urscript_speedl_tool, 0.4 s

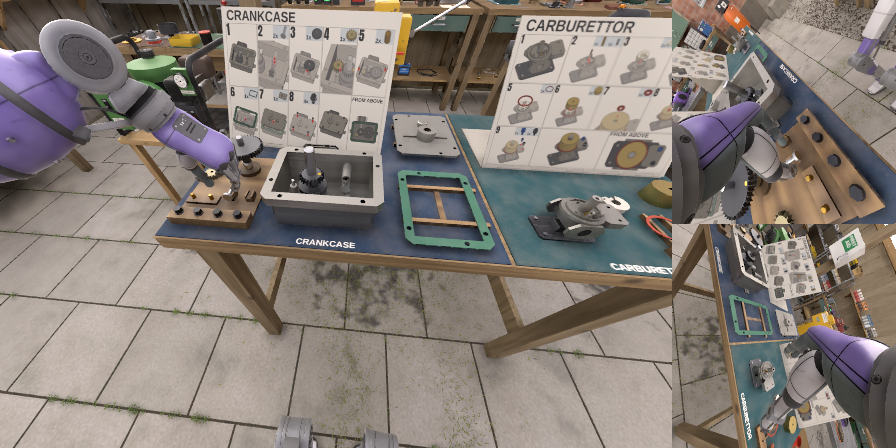R 413 110 109, 35 91 23, -54 0 84, 96, tips 15 -12 123, 21 106 124, 4 106 125, -13 107 122. L -226 296 343, -14 97 22, -98 -16 9, 20, tips 15 -23 125, 15 -71 126, 6 -44 74, -10 -40 66. Base. Camera 353, 0 77 63, 100 0 0

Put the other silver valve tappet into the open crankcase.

speedl(in_tool([0.000, 0.000, 0.000, 0.00, 0.00, 0.00]), a=5) # right
rq_move(0) # right
set_thumb([0.000, 0.000, 0.000]) # right
set_index([0.000, 0.000, 0.000]) # right
set_middle([0.000, 0.000, 0.000]) # right
set_ring([0.000, 0.000, 0.000]) # right
speedl(in_tool([0.005, -0.004, 0.035, 0.03, -0.01, 0.06]), a=5) # left
rq_move(201) # left
set_thumb([0.000, 0.000, 0.000]) # left
set_index([0.000, 0.000, 0.000]) # left
set_middle([0.000, 0.000, 0.000]) # left
set_ring([0.000, 0.000, 0.000]) # left
set_base([0.000, 0.000, 0.000])
